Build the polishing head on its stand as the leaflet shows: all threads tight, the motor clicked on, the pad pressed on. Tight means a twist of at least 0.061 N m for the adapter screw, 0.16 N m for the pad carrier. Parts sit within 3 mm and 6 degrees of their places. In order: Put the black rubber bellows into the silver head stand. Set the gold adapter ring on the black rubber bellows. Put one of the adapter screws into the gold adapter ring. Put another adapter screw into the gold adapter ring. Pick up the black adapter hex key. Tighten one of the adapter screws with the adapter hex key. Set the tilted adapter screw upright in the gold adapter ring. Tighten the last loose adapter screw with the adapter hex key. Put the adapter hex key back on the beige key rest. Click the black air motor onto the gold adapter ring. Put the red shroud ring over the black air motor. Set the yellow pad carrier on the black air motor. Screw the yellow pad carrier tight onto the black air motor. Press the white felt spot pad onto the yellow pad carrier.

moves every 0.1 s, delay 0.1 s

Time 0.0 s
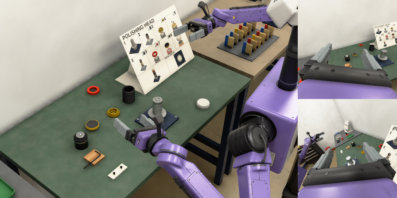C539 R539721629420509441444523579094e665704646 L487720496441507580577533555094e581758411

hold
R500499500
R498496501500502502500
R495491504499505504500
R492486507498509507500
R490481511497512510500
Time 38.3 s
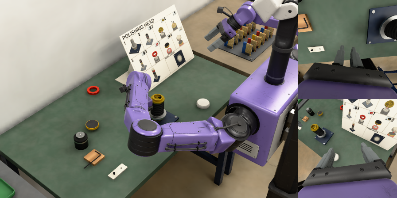C539 R570741645429571497497500600083e689725641 L494778546501600501584499555022e501711463

L467523439499506500500
L467523439500506501500
L467523440500506501500
L469522443499505501500
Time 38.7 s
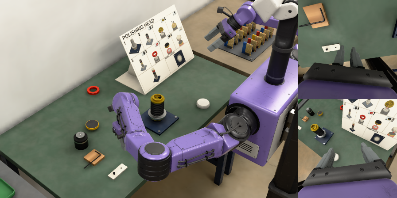C539 R570741645429571497497501600083e689725641 L481787523500600501588499548022e511720443

L474517453499504500500
L481513465499503500500
L489507480
hold
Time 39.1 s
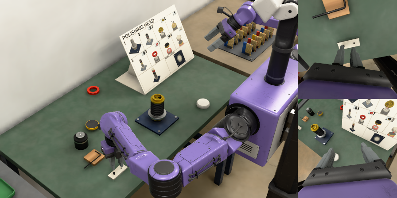C539 R570741645429571498497500600083e689725641 L474792509501600501590499544022e515724437

L498501497
hold
hold
hold
L500507500
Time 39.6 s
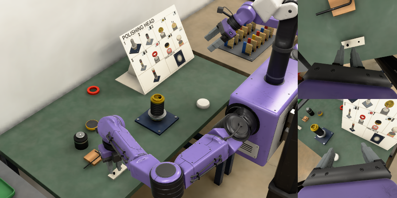C539 R570741645429571498497500600083e689725641 L472793506500600500590500543022e516725436

L500515500
L500519500
L500517500
L500511500
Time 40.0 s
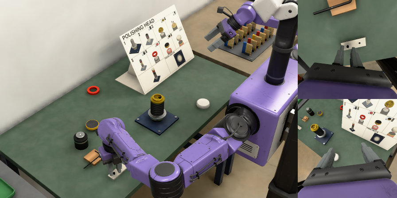C539 R570741645429571498497500600083e689725641 L472798506500600500590500543022e515725437

hold
hold
hold
L500500500500501500478
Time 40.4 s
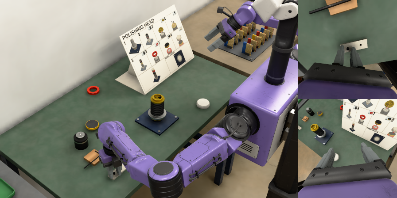C539 R570741645429571498497500600083e689725641 L472800506500600500590500543022e515725437

hold
hold
hold
L500498500
L500491500
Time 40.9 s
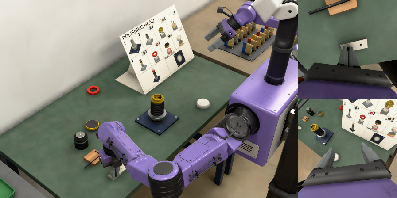C539 R570741645429571498497500600083e689725641 L472800506500600500590500543007e515725437

L501482501
L504476506500499500500
L508475514499498500500
L515475529499496500500
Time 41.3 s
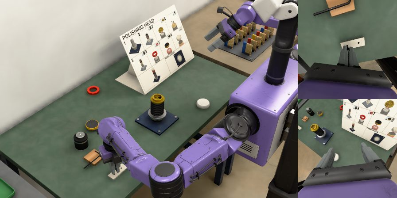C539 R570741645429571498497500600083e689725641 L473793508500600500590500543007e516724437

L522476542499495500500
L528475553500494500500
L531475557500494500500e477480535
L532474559501494500500
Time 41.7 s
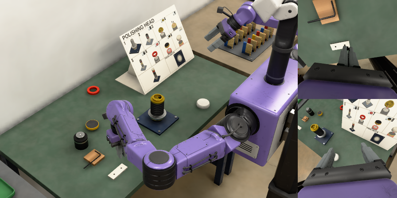C539 R570741645430571498497500600083e689725641 L480786521500600499587501548007e511719443

L532474559501494500500
L532474560501493500500
L532474560501493499500
L533474560501493499500
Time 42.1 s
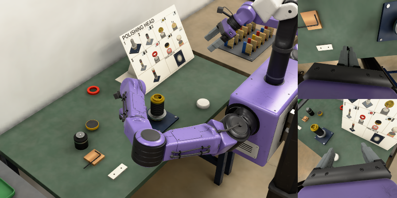C539 R570741645430571498497500600083e689725641 L491777541499600499584501555007e503712457

L533474560501493499500
L532474560501493500500
L532475560501494500500
L531479559501495500500
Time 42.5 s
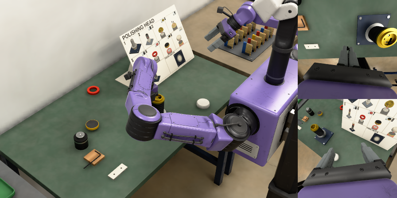C539 R570741645430571498497500600083e689725641 L503767564500600499578501562007e499703481

L530485557500496500500
L525492548
L519498536
L511500521
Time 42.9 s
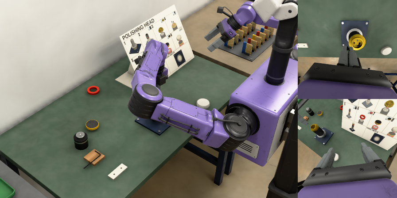C539 R570741645430571498497500600083e689725641 L512763581500600499576501565007e501700499

hold
hold
hold
hold
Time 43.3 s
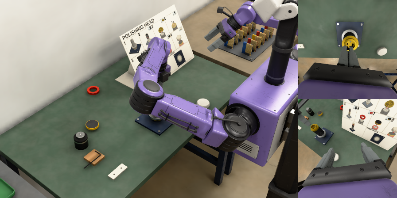C539 R570741645429571498497500600083e689725641 L513763583500600499576500565007e502701501

hold
L499506500501499500500
L499511500
L499513500
L500511500
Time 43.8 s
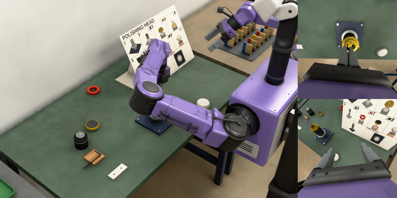C539 R570741645429571498497500600083e689725641 L513765584500600500575500566007e501701501

L500510500
L501509500
L500506500
hold
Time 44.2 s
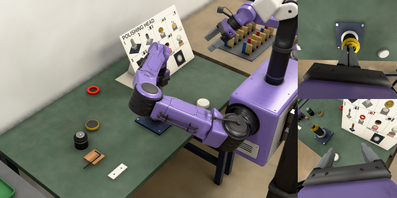C539 R570741645429571498497500600083e689725641 L513769584500600500575500566007e501703501

hold
hold
L500500500500500500515
hold
hold
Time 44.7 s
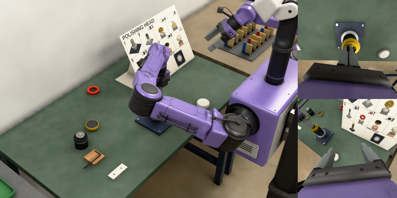C539 R570741645429571498497500600083e689725641 L513769584500600500575500566022e501703501

hold
L500498500
L500492499
L500484499
L500481500
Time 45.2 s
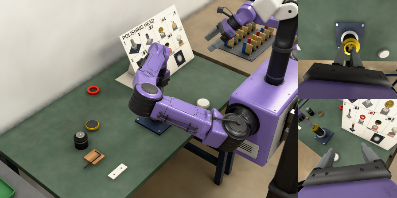C539 R570741645429571498497500600083e689725641 L513769584500600500575500566022e501703501

L500482500
L500488500
hold
hold
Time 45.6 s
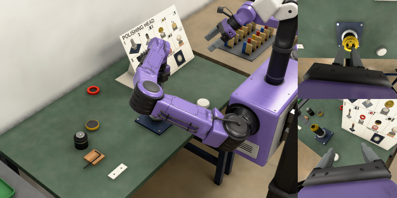C539 R570741645429571498497500600083e689725641 L513763584500600500575500566022e501700500

hold
L492504492503504500500
L482507483506510500500
L469512471510516500500
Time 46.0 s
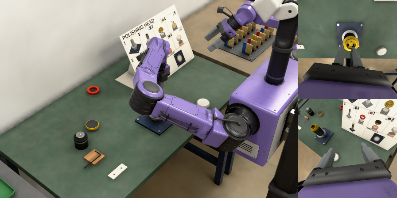C539 R570741645429571498497501600083e689725641 L512763583500600502577499564022e501700500

L460515462512521500500
L455518457514524500500
L454518455515525500500
L454518455515525500500
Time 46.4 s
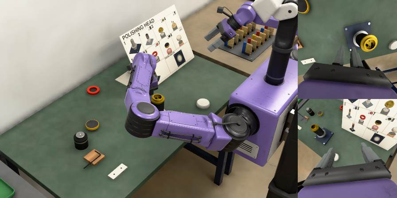C539 R570741645429571497497500600083e689725641 L498768570502599516590491542022e498706481

L454518455515525500500
L454518455515525500500
L454518455515526500500
L454518454515526501500
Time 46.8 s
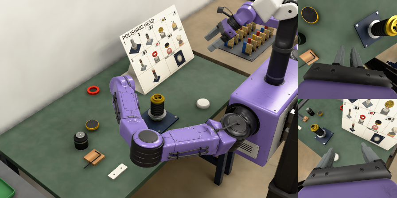C539 R570741645429571498497500600083e689725641 L483774555509594532598486512022e502715459

L454518454516526501500
L454517454516525501500
L454517454515525501503
L454517454515526501500
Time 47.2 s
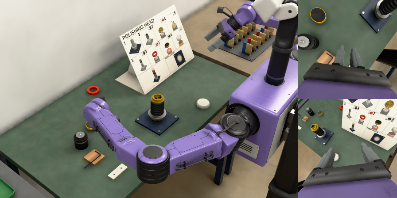C539 R570741645429571498497500600083e689725641 L467780539521587544597487480022e506721449

L455517454515526501500
L457517454515525500500
L459516457514524501500
L467513465512520501500
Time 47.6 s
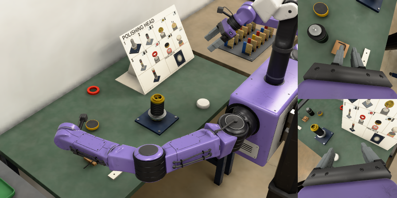C539 R570741645429571498497500600083e689725641 L452786523535579551587493451025e504723452

L475509475509515501500
L486505486
L494502494502504501500
hold
